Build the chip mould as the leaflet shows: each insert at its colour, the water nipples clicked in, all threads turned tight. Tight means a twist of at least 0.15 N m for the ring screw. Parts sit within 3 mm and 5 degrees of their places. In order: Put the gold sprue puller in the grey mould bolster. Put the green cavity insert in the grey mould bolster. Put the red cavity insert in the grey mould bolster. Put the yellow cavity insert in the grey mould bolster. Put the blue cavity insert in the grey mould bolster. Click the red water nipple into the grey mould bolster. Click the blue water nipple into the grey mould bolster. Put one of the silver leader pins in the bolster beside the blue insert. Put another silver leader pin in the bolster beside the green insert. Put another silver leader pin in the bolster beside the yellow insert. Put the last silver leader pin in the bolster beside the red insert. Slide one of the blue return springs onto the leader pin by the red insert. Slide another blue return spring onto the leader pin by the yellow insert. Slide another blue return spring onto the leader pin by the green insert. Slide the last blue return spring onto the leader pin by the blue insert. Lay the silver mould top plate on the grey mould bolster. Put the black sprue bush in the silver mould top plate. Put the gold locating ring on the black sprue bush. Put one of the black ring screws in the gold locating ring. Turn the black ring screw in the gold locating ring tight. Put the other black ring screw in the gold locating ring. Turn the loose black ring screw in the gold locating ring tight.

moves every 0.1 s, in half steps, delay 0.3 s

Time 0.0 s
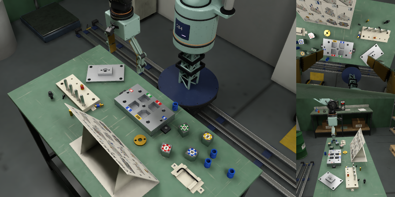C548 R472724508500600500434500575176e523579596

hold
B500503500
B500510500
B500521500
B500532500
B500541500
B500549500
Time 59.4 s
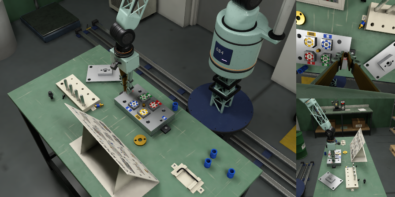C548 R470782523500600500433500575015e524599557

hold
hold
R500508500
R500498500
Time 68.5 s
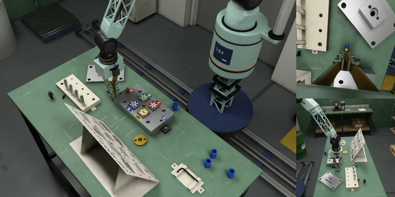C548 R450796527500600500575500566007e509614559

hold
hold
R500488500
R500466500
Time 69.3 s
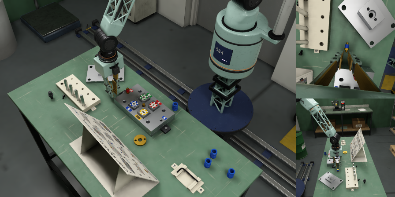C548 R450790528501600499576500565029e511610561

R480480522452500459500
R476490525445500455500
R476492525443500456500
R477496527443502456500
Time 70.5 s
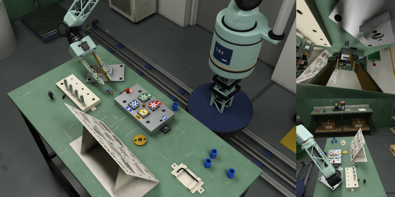C548 R438784541559544433575500566035e471662606

R500508500
hold
R500502500
hold
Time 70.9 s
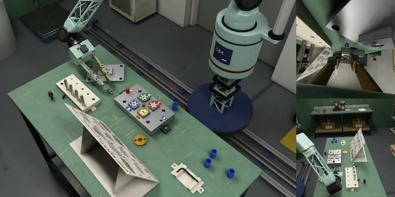C548 R438786541560537430576500565035e469670608

hold
R511510489502500500497
R522520478
R520534478
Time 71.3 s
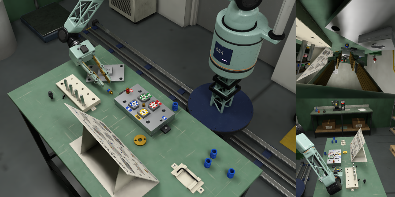C548 R438786541560537429576500565035e469670608

R511540489
R504534496
R502522498
R500512500
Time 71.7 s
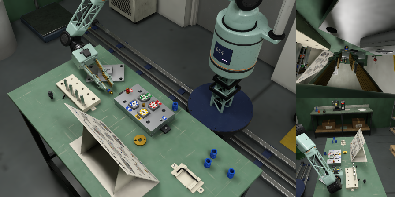C548 R441792538561537430576500565032e469673605

hold
R500504500
R500502500500500502468
hold
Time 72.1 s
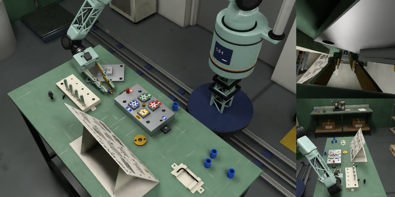C548 R441796538561537430576500565032e468676605

hold
hold
hold
hold
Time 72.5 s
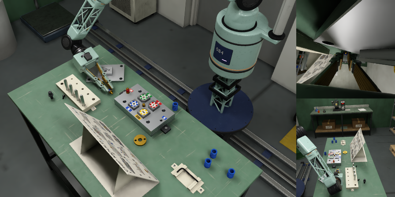C548 R442796538560538430576500565016e468675605

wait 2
R500490500
R500476500
R504448498502500502500
R509426491506498503500
R522418480513498509500
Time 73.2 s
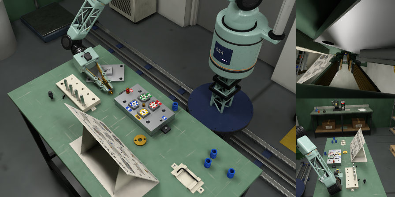C548 R442795537560538430576500565015e469673605

R533424470518496514500
R544438461522496518500
R549454453526496521500
R557468448531496523500
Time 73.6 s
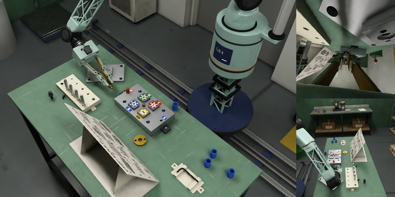C548 R445780535558544431576500564015e475652601

R564478441535498527500
R572488434540498532500
R575494432542498534500
R575496432542498534500
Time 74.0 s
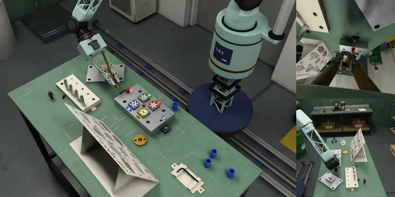C548 R456772525550563441576501565015e491625589

R574498434540498532500
R570500436539498530500
R566498441537498528500
R562498441535498529500
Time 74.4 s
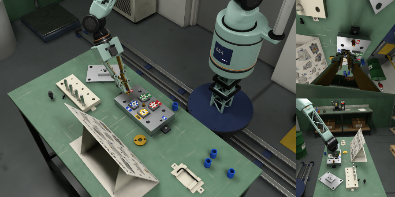C548 R471771511533586461576501565015e514603569

R561498443533498527500
R559500446531498525500
R557500448529498523500
R557502450529500525500
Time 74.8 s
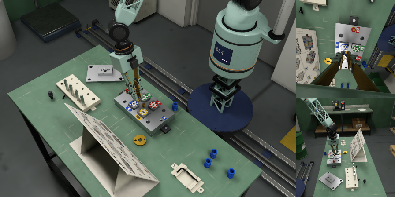C548 R485771499514598484575500566015e534594551

R557504450529500525500
R557508448531500525500
R557512448531500525500
R557516446531500527500
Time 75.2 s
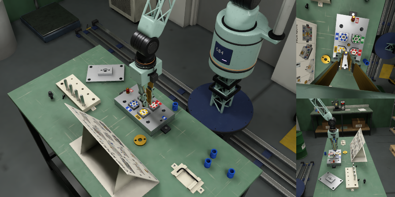C548 R498771488497600504575500566015e551593535

R548520457527500523500
R533524468520500518500
R519526486511500509500
R509520493
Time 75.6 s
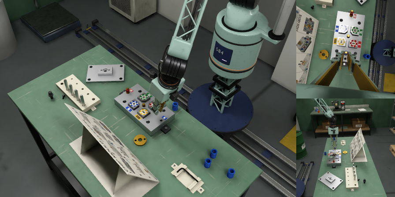C548 R510773477479595524575500566015e565600516

R504512500
R500506500
R500502502500500500500
hold
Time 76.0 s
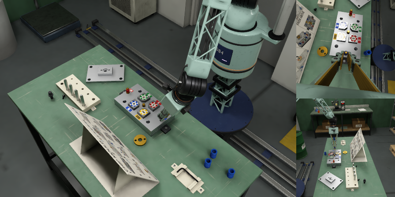C548 R513778474473591531575500566015e568605509

R500500500
hold
hold
R500504500
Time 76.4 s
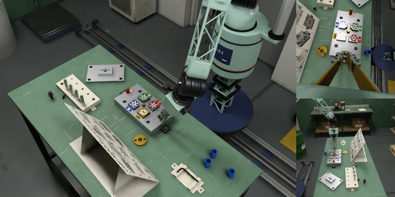C548 R513778474473591530575500566015e568605509

R500510500500498502500
R500512500
R500510500
R500510500
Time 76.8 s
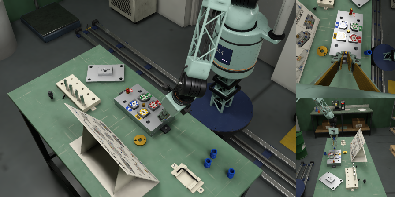C548 R513779474473591531575500566015e568606509

R500512500
R500512500
R500512500
R500512500
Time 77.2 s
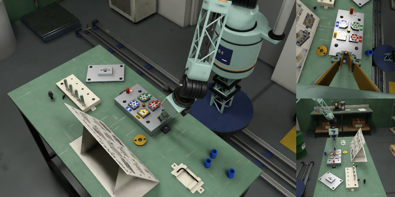C548 R513781474472591531574500567015e568607507

R500510500
R500514500
R500518500
R500522500
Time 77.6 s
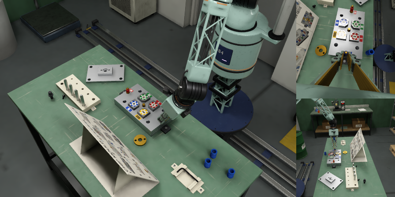C548 R513783474472591531574500567015e568608506

R500526500
hold
hold
R500502500498500498500
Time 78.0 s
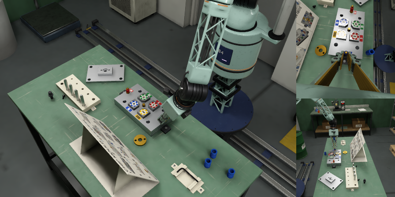C548 R513784474471591531574500567015e568610505

hold
hold
hold
hold
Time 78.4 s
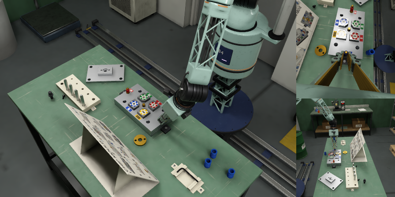C548 R513784474471591531574500567015e568609506

hold
R500498500498500498500
R500496500
hold
R500496500
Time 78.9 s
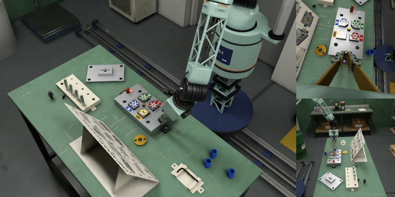C548 R513784474472591531574500567015e567609506

hold
hold
R500500500
hold
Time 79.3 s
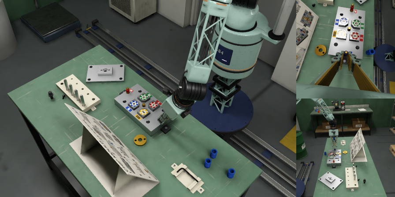C548 R513784474473591530574500567015e567608507

R500500500500500500500
hold
R500500500500500500510
R500500500500500500505
hold
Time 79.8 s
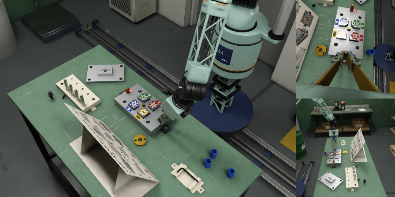C548 R513784474473591530574500567015e567609507

hold
R500496500
R500482500
R500466500
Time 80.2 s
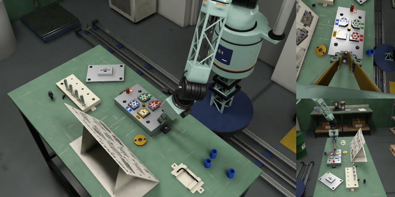C548 R513784474473591530574500567020e567608507

R500452500
R488442505500502500513
R463434514498502498500
R434440523495500494500
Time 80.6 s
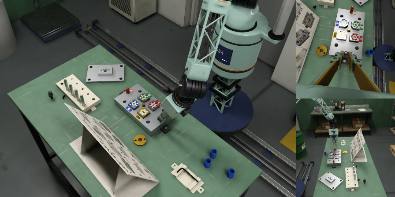C548 R513779474472591530574501567020e569604510

R413460531493500491500
R401476534493500491500
R395486537491500493500
R395490537491500493500
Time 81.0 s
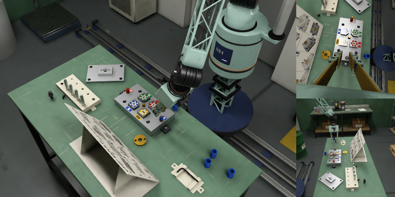C548 R504766477475593527574501567033e563597520

R395494537489500493500
R395496535489500493500
R395494537489500495500
R395494535489500495500
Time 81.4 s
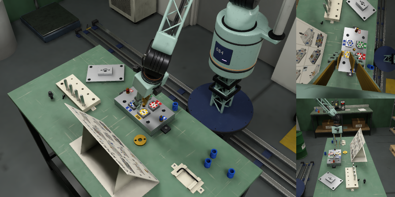C548 R482764484482596522575499567033e548598530

R395496537489500495500
R395494537489500495500
R395494537489500495500
R395496537489500495500
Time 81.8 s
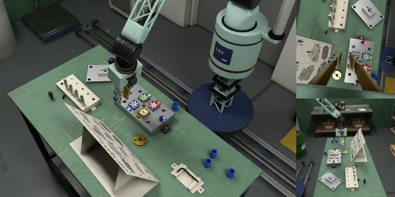C548 R460762491488598515575499566033e534602539

R395498537489500495500
R397500537489500495500
R401504534491500495500
R411510531491500495500
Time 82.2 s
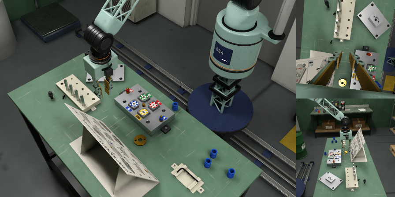C548 R438761499494600508575499566033e520609548

R432514523492500499500
R455516517494500501500
R477514508
R488512501
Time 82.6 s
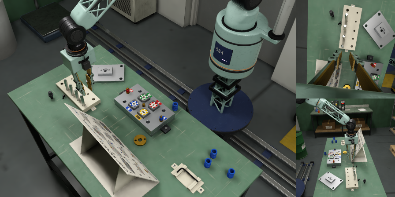C548 R418762506500600502575498567033e507620555

R496508500
R500506500
hold
hold
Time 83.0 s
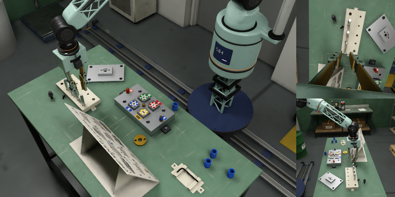C548 R414765507500600500575499567033e504623556

hold
hold
R498514498
R498532498
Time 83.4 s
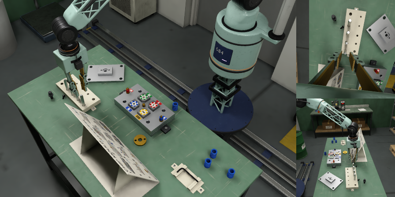C548 R414765508500600500575500566033e505622556

R498548498500500498500
R500550500
R500542500
R502534500
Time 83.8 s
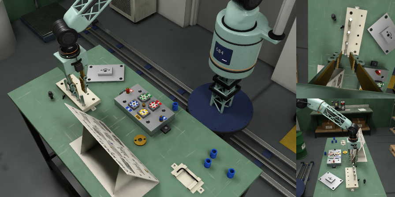C548 R413771507500600500575499566033e503626555

R500524500
R500516500
R500508500
R500504500
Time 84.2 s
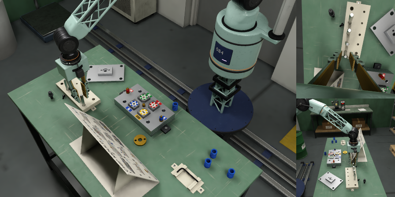C548 R413779507501600500575499566033e501630554

hold
R500500500498500500466
hold
hold
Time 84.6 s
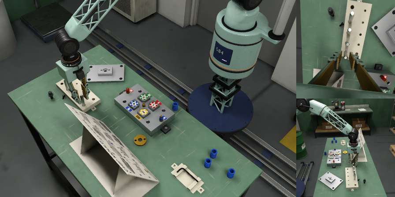C548 R413780507500600500575499566033e500631553

hold
hold
hold
hold
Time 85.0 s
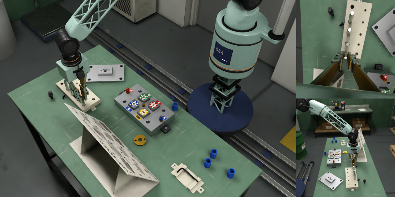C548 R413780507500600499575500566015e500630554

hold
R500490500
R500478500
R500464500
R504456500
R530454501
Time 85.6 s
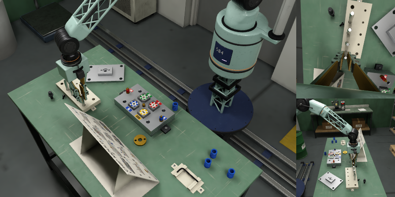C548 R413778507500600499575500566015e501629554

R558454500
R582462500
R594474498
R602484499
